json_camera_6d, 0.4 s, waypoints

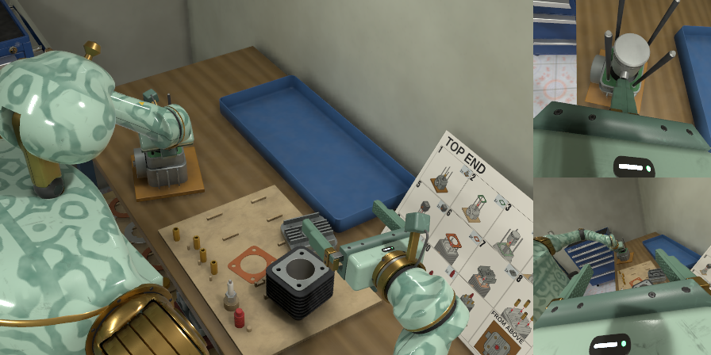R 115 61 1052, -44 -52 74, 90 -21 38, 110. L -231 -75 1619, -18 13 98, 97 -17 20, 0. Base. Camera 1109, -1 -77 -64
{"right": {"position": [0.115, 0.061, 1.052], "rotation": [0.041, -0.829, -0.558, 0.899, -0.213, 0.383], "gripper": 0.110}, "left": {"position": [-0.231, -0.075, 1.619], "rotation": [-0.189, -0.978, 0.091, 0.966, -0.168, 0.199], "gripper": 0.000}, "base": [0.000, 0.000, 0.000]}

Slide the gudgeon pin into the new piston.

{"right": {"position": [0.115, 0.061, 1.052], "rotation": [0.042, -0.829, -0.558, 0.899, -0.212, 0.383], "gripper": 0.110}, "left": {"position": [-0.234, -0.084, 1.629], "rotation": [-0.190, -0.978, 0.091, 0.966, -0.169, 0.198], "gripper": 0.000}, "base": [0.000, 0.000, 0.000]}
